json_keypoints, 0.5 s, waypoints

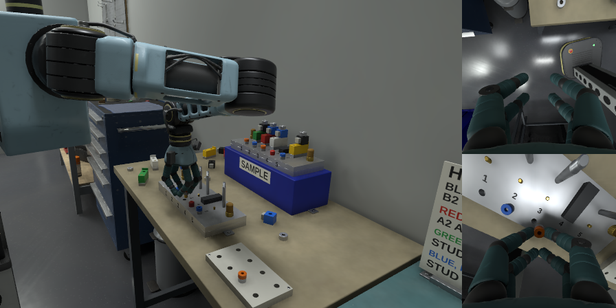R 355 -58 921, 0 -1 -100, 36 -93 1, 11, tips 19 -13 131, 19 14 131, -19 7 128, -19 -8 128. L 247 451 1029, 0 0 -100, -25 -97 0, 32, tips 19 24 131, 19 -24 131, -19 -24 131, -19 24 131. Base. Camera -93 -752 1288, 64 71 -30, 74 -67 2
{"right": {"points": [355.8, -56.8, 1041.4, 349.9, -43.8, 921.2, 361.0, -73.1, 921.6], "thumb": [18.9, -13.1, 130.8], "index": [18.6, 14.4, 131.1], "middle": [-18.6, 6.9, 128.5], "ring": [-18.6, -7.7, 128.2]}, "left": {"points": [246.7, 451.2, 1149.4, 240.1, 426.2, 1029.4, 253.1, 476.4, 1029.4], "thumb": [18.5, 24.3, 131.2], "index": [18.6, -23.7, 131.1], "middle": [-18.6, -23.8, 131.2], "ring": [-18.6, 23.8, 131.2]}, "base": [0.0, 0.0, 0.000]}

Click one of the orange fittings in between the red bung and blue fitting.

{"right": {"points": [358.4, -47.7, 1032.9, 355.2, -38.1, 913.0, 362.0, -56.9, 912.9], "thumb": [18.8, -6.8, 128.3], "index": [18.6, 4.7, 127.3], "middle": [-18.6, 6.1, 127.8], "ring": [-18.6, -6.6, 127.8]}, "left": {"points": [246.5, 450.5, 1149.7, 239.9, 425.4, 1029.7, 253.0, 475.7, 1029.7], "thumb": [18.5, 24.4, 131.1], "index": [18.6, -23.5, 131.3], "middle": [-18.6, -24.1, 131.2], "ring": [-18.6, 24.1, 131.3]}, "base": [0.1, -0.2, 0.000]}
